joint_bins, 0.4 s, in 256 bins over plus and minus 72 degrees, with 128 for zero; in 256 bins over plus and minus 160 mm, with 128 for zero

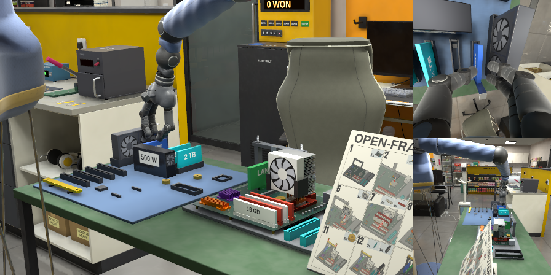R joints 82 29 -104 81 -54 -1 76, 892 -82 106, 13 28 -95, 41 86 30, 20, tips 0 -22 176, 15 21 178, -15 21 178. Torso joints 920. Base. Camera -961 -948 577, 91 34 -24, 34 -94 -4

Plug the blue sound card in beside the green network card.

126 127 126 126 131 128 127 33 128 128 128 128 128 128 128 128 128 129 128 128 128
